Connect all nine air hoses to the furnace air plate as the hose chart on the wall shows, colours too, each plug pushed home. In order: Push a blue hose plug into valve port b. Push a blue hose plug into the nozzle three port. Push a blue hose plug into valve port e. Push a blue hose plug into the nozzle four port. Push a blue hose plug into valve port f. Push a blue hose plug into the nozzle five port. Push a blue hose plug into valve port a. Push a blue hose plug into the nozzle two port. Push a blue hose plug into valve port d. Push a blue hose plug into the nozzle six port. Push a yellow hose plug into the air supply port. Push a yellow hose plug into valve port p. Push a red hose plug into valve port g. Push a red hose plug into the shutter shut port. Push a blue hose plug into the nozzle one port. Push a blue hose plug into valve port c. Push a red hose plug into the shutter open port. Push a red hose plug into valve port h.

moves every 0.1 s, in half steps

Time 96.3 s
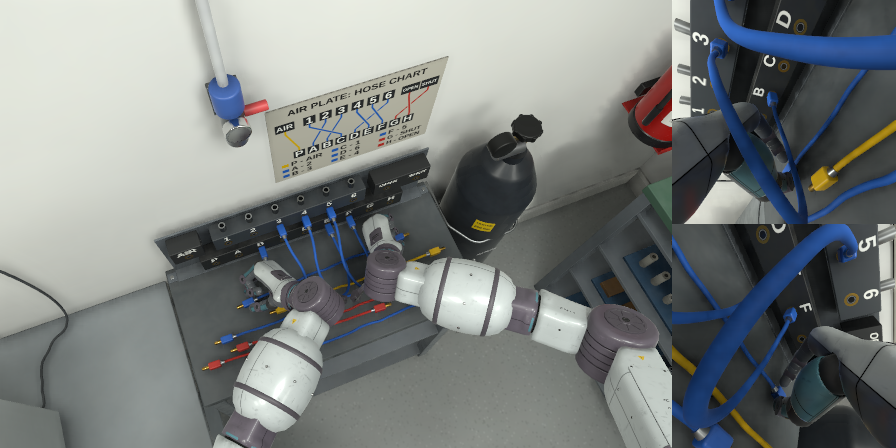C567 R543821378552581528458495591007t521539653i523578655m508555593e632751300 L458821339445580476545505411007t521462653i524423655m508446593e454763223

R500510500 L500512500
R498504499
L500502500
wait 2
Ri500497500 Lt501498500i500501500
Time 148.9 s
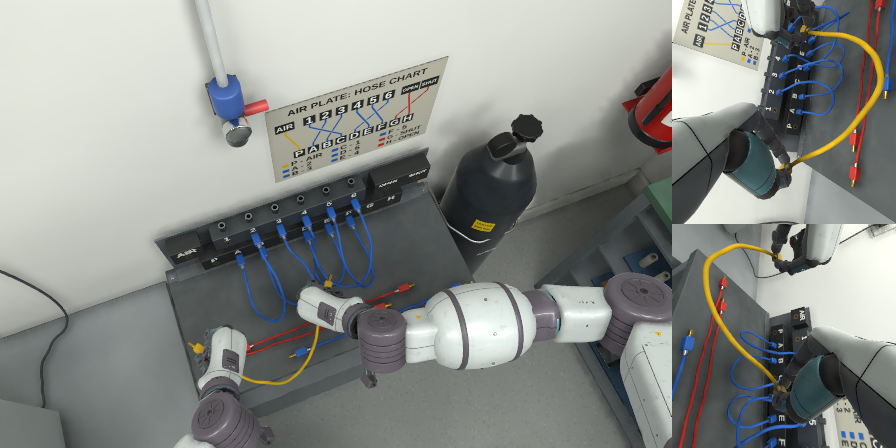C567 R498781331508580559402496519000t524543653i524573654m509555579e633736310 L442779299444580519473505404000t517455652i525427655m508445579e404719167

R390510490499470502500e424494513 L469496464500516500500
R390510490499470502500t505535484e424492513 L469498464500516500500
R388510490499468502500e422488512 L468496466501518498500
R389510492499468502500e420484511 L469496464499518497500
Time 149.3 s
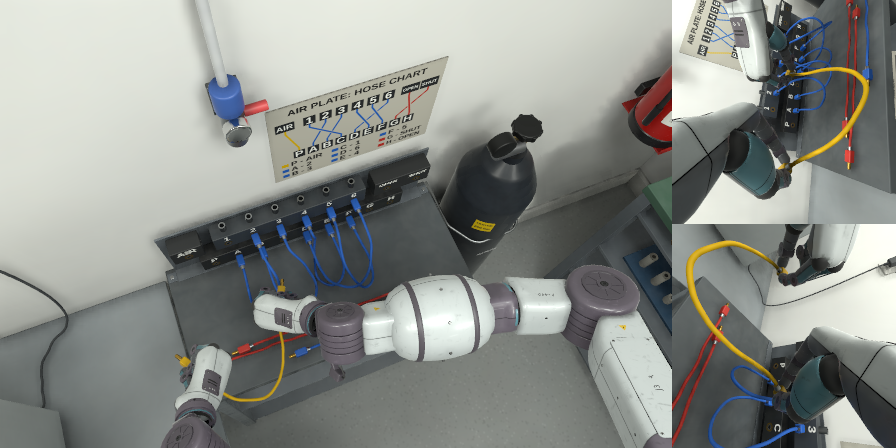C567 R474783329495580560400496498000t524543653i524573654m509555579e616734313 L436779292447580526462505408000t517455652i525427655m508445579e401708156

R391510493499470502500e419480508 L468494466498516499500
R401518499499474502500e423482504 L471496469500514500500
R414528511499478502500 L476498475501512498500
R432544524499484502500 L483498483501510498500
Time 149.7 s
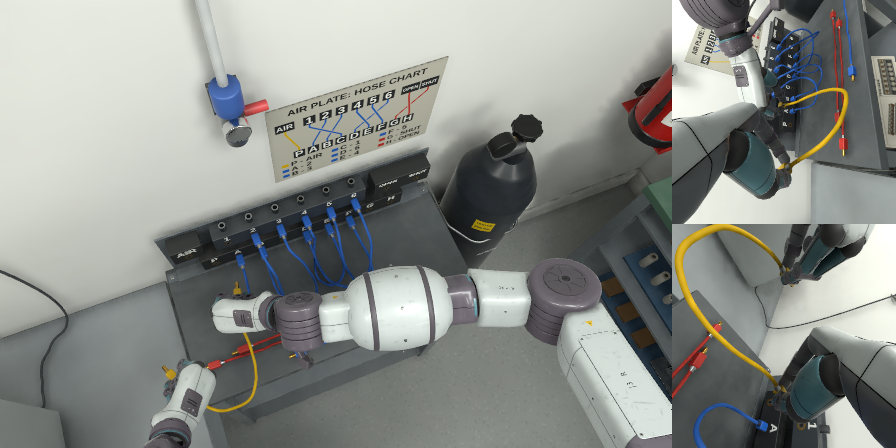C567 R452787329484580558402496479000t524543653i524573654m509555579e599730314 L430778285450580532452505412000t517455652i525427655m508445579e400699146

R448558537499490502500 L489500489
R466568547
R480568550499498502500 Lt511464484
R485560548
